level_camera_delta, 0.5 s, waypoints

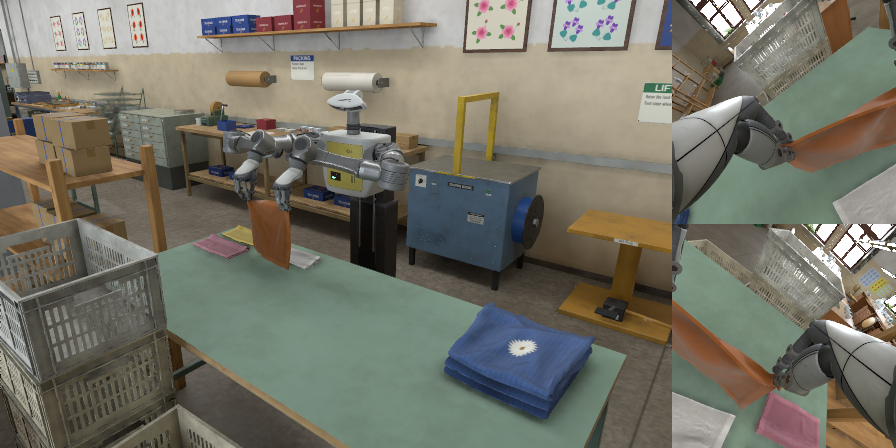R -356 523 1820, 2 100 2, -65 3 -76, 0, tips 17 40 135, 25 55 136, 4 52 135, -11 51 131. L -198 524 1683, 2 100 2, 65 -3 76, 0, tips 17 -42 135, 26 -54 136, 4 -52 136, -11 -51 131. Base. Camera 1600, 0 33 94, 100 1 0

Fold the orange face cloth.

R479561476516500487501t504532485i495479490m502490495r500500501 L480561475516500486500t505466484i494519492m502510494r500499500 B500500500
